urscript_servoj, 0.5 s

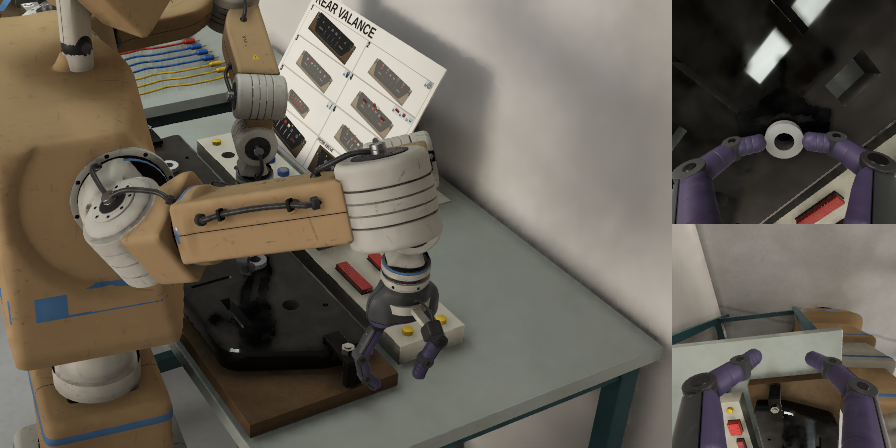R joints 123 43 -125 122 -68 13 -15, 338 -304 157, 0 0 -100, -100 1 0, 45, tips 0 -32 146, 0 30 146. L joints 98 15 -119 117 -63 -6 63, 298 157 43, 1 1 -100, 60 80 1, 33, tips 0 25 130, 0 -24 130. Torso joints 533. Base. Camera -155 -1245 1031, 33 78 -52, 93 -37 4
servoj([2.1424, 0.7538, -2.1810, 2.1246, -1.1866, 0.2267, -0.2694]) # right
rq_move(163) # right
set_thumb([0.000, -0.032, 0.146]) # right
set_index([0.000, 0.030, 0.146]) # right
servoj([1.7107, 0.2583, -2.0819, 2.0498, -1.0966, -0.1107, 1.0959]) # left
rq_move(188) # left
set_thumb([0.000, 0.025, 0.130]) # left
set_index([0.000, -0.024, 0.130]) # left
set_torso([0.533])
set_base([0.000, 0.000, 0.0000])

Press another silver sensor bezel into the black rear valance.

set_index([0.000, 0.031, 0.147]) # right
servoj([1.7022, 0.2561, -2.0862, 2.0423, -1.0935, -0.1179, 1.0911]) # left
rq_move(174) # left
set_thumb([0.000, 0.029, 0.130]) # left
set_index([0.000, -0.029, 0.130]) # left
set_base([0.000, 0.000, 0.0001])
